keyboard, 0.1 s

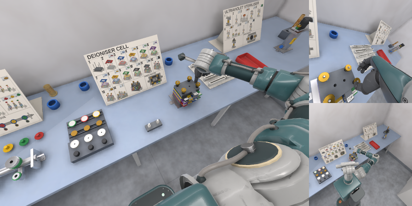R 228 549 544, 0 100 1, 43 -1 90, 34, tips 15 22 124, 24 72 125, 7 71 126, -10 40 66, -21 39 59. Base. Head -27 55. Camera 714, 0 82 57, 100 0 0

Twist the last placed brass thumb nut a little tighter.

> a5 f1 w6 q7 x1
